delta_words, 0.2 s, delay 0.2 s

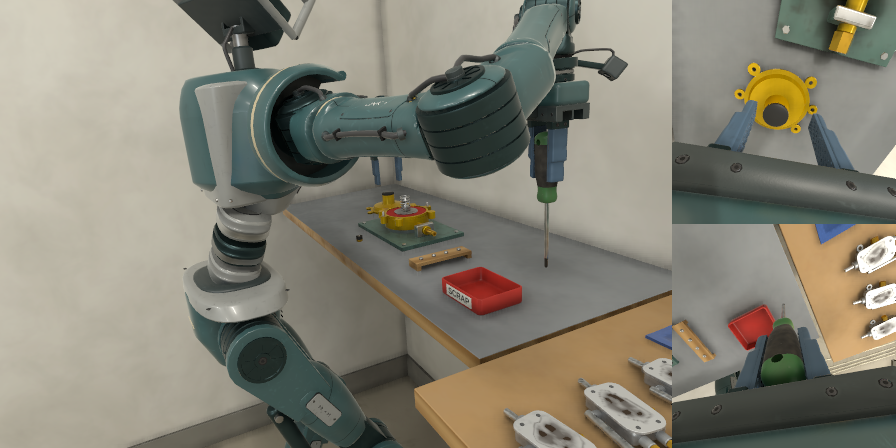R 286 151 652, -1 100 -2, 15 -2 -99, 32. L 124 279 1340, 0 100 -1, -93 0 -36, 60. Base. Camera 380, -3 29 96, 99 11 0

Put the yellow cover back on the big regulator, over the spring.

R right 0 close 32 L left 3 down 24 away 25 tipaway 0 B500500500
